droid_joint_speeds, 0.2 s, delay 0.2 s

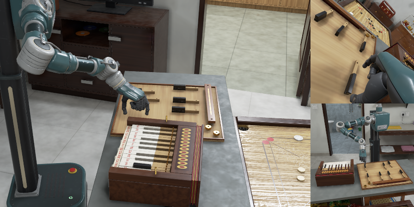R joints 42 85 -74 123 23 -51 81, 439 -342 71, 6 -3 -100, 97 -24 6, 49, tips 15 3 124, 15 91 125, 6 43 74, -10 40 66, -21 39 60. Torso joints 729. Base. Camera 310 -1855 960, 12 86 -49, 99 -12 2

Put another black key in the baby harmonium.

[0.00, 0.00, 0.00, 0.00, 0.00, 0.00, 0.00, 0.49, 0.000, 0.000, 0.000, 0.000, 0.000, 0.000, 0.000, 0.000, 0.000, 0.000, 0.000, 0.000, 0.000, 0.000, 0.000, 0.000, 0.000, 0.000, 0.00]
